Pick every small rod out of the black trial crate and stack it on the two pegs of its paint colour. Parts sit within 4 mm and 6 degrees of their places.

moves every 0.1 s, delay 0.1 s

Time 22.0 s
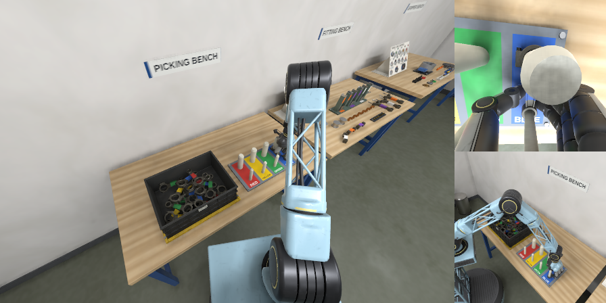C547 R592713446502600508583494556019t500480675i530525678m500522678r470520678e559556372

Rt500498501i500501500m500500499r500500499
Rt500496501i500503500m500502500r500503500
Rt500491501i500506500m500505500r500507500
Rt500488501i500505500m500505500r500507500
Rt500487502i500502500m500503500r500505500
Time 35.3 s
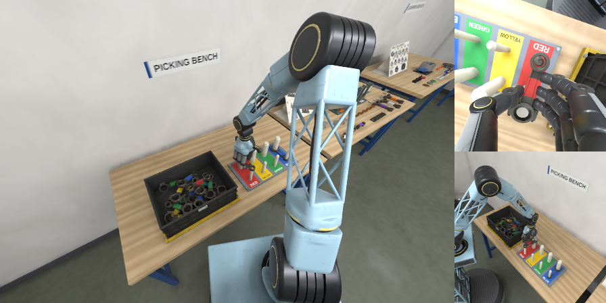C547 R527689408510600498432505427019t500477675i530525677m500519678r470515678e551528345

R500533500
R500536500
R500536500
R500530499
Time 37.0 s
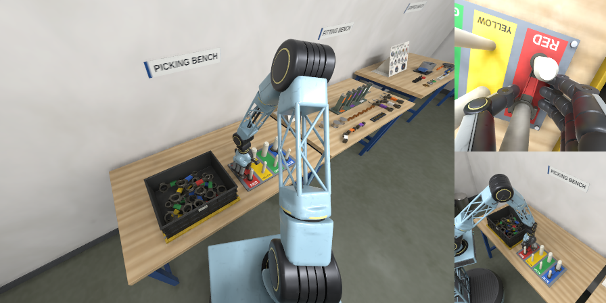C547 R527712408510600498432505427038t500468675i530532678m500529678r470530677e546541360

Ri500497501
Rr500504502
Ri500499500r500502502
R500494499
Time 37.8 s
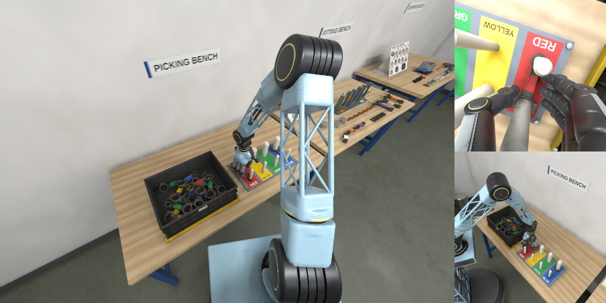C547 R527705408510600499432506427038t500468675i530529678m500529678r470535679e548537356

R501443500
R497444500
R490445498499501500500t500499500i500501500m500501500r500501500
R475457494498502500500t500495500i500505500m500505500r500504500
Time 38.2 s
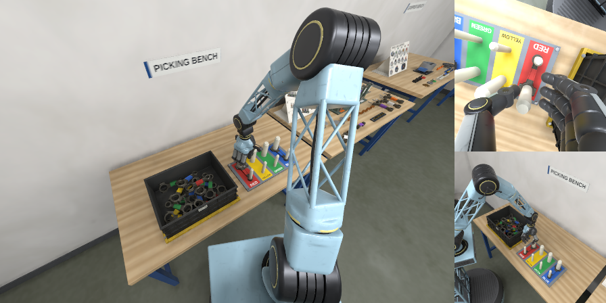C547 R527683408510600499432506427038t500468675i530529678m500529678r470530678e551525341

R457475489497504501500t500492500i500508500m500508500r500508500
R442491486496506501500t500489500i500511500m500511500r500510500
R438498485496506501500t500490500i500510500m500509500r500509500
R438500483496506502500m500506500r500506500
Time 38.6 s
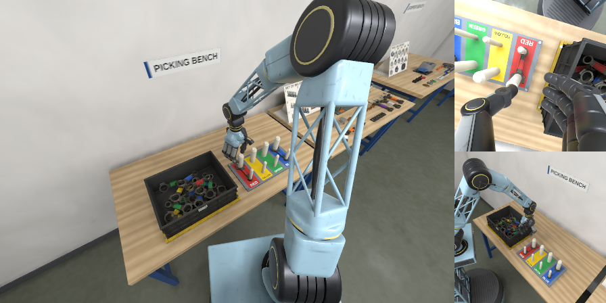C547 R512670404509600496428503431052t500461675i530537678m500537678r470537678e546520335

R439501483497506502500i500503500
R438501484497506502500
R437500483497506502500
R437500483497506503500
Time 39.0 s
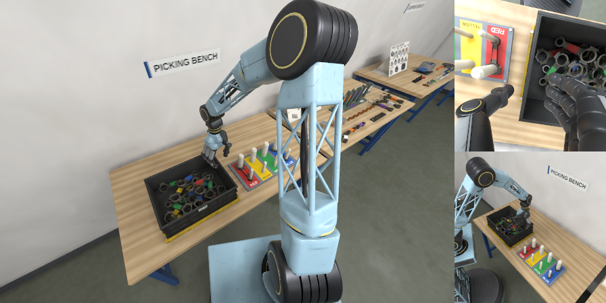C547 R486670396507599491422499437064t500455675i530543678m500542678r470542678e536523338

R438500483497506503500
R439500484497506503500
R439500484497506503500
R438500483497506503500
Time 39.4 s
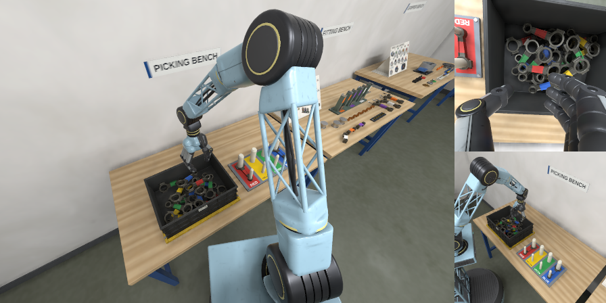C547 R460670389503599486417494444064t500455675i530543678m500542678r470543678e525527341

R438500483498506503500
R441503484498506503500
R445507485498505502500
R453511488499503502500
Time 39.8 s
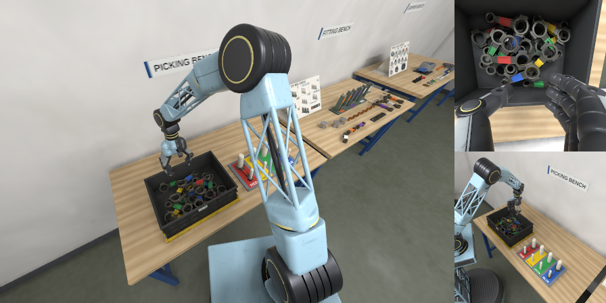C547 R435671382498598482413490452064t500455675i530543678m500542678r470543678e514532344

R462513490499502502500
R476511493
R490506497
R498501500
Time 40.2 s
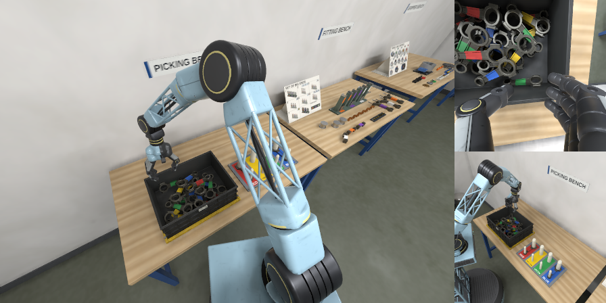C547 R419675378497598480411488455064t500455675i530543678m500543678r470543678e504539347

hold
hold
hold
R505504499t500502500i500498500m500498500r500498500
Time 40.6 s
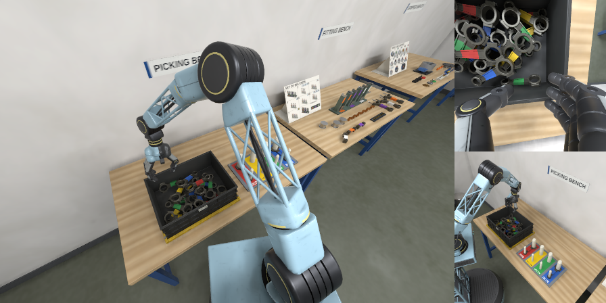C547 R418676378496598481411488455064t500455675i530543678m500543678r470543678e504539347

R510509499499500500500t500505500i500495500m500495500r500495500
R513512499498500500500t500509500i500491500m500491500r500491500
R512512499498501500500t500511500i500489500m500489500r500489500
R512511498498500501500t500511500i500488500m500489500r500488500
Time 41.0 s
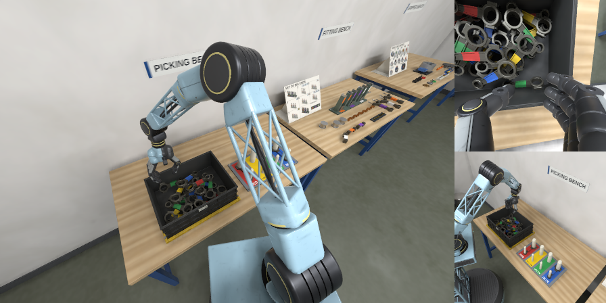C547 R421679377496598479411487455056t500459676i530538678m500538678r470538678e505540348

R512511498498500501500t500511500i500488500m500489500r500489500
R513511498498500500500t500511500i500489500m500489500r500489500
R512512498498500500500t500510500i500495500m500495500r500495500
R511512498498500500500t500504500i500496500m500495500r500495500
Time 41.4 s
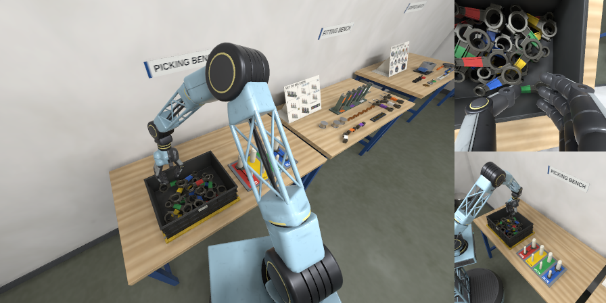C547 R426683376495597477411485456030t500471676i530524678m500525678r470525678e507541351

R511512499498500500500t500499500i500499500m500500501r500499500
R511512498498500500500t500503499i500497499m500497499r500497499
R509513497498500500500t500501500i500499500m500499500r500499500
R507514497i500499500m500498500r500499500
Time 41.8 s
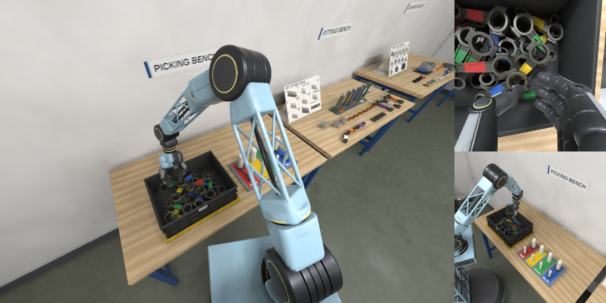C547 R431689376495596474411484456023t500475675i530521678m500521678r470521678e509543354

R504515498t500506498i500497499m500496499r500497499
R502516498t500511496i500494498m500493498r500494498
R501515497t500499500i500501500m500501500r500501500
R500509498t500500501i500500501m500500501r500500501
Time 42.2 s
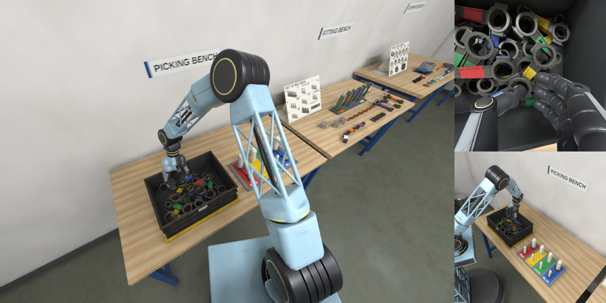C547 R433695375495596473411483457013t500481674i530517677m500517677r470517677e509546356

R500503499t500495502i500503501m500504501r500503501
Rt500497502
Rt500498501
Rt500500501i500499500m500498500r500499500
R500500499499500500500t500504500i500496500m500496500r500496500
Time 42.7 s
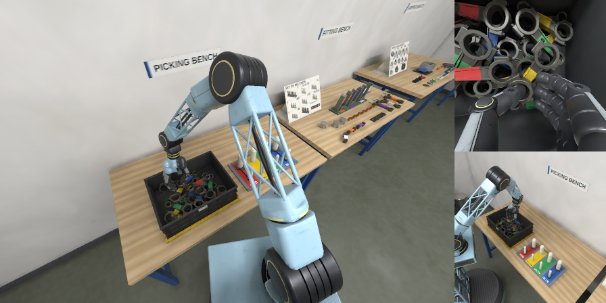C547 R433697374495596473411483457018t500478676i530519678m500520678r470519678e508547357

Rm500496500
Rt500505500i500496500m500496500r500496500
Rt500504500i500496500m500496500r500496500
Rt500504500i500496500m500496500r500496500
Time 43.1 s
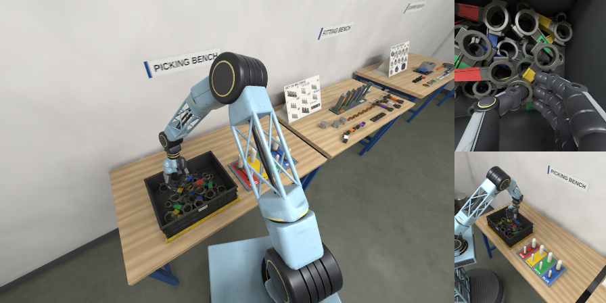C547 R433697374495596472411483457009t500483676i530515678m500515678r470515678e508547357

Rt500505500i500496500m500495500r500496500
Rt500499500i500496500m500495500r500496500
Ri500496500m500501500r500501500
Ri500496501m500501500
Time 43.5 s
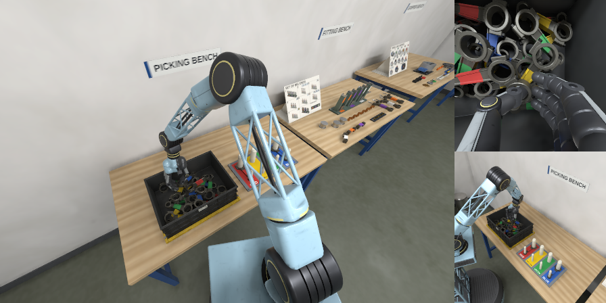C547 R433697374495596472411483457005t500483676i530510678m500512679r470512678e508547357

Rt500512496i500497498m500495498r500496498
Rt500521491i500493496m500489496r500489496
Rt500518493i500495497r500490497
Rt500516493m500488495
